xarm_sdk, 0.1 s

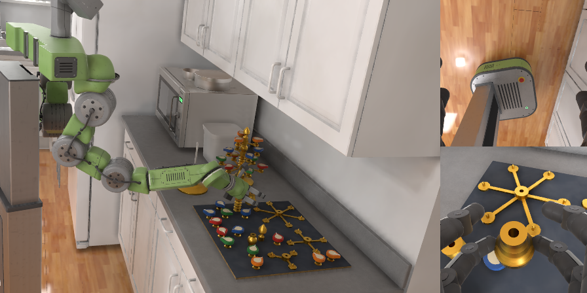R 623 -393 114, 87 6 -50, 6 -100 -1, 52, tips 18 -34 146, 18 34 147, -18 25 146, -18 -25 147. L 164 532 35, 0 0 -100, 98 -21 0, 126, tips 18 74 147, 18 -74 147, -18 -74 147, -18 74 147. Base. Camera -496 -1610 893, 57 74 -35, 81 -57 13
right.set_servo_cartesian([622.5, -392.7, 113.6, -179.3, -60.2, 3.0])
right.set_gripper_position(350)
right.move_thumb(18.4, -34.1, 146.4)
right.move_index(18.4, 33.8, 146.7)
right.move_middle(-18.4, 24.9, 146.3)
right.move_ring(-18.4, -25.1, 146.5)
left.set_servo_cartesian([163.6, 532.1, 35.4, -180.0, 0.0, 78.1])
left.set_gripper_position(850)
left.move_thumb(18.4, 74.0, 146.6)
left.move_index(18.4, -74.1, 146.5)
left.move_middle(-18.4, -74.1, 146.5)
left.move_ring(-18.4, 74.1, 146.5)
base.move(0.0, 0.0, 0.0)

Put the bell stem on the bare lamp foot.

right.set_servo_cartesian([639.6, -342.9, 143.9, -179.7, -59.5, 6.9])
right.move_thumb(18.4, -34.6, 146.9)
right.move_index(18.4, 34.3, 147.1)
right.move_middle(-18.4, 7.8, 141.0)
right.move_ring(-18.4, -7.8, 141.1)
left.set_servo_cartesian([163.8, 532.0, 35.4, -180.0, -0.1, 78.1])
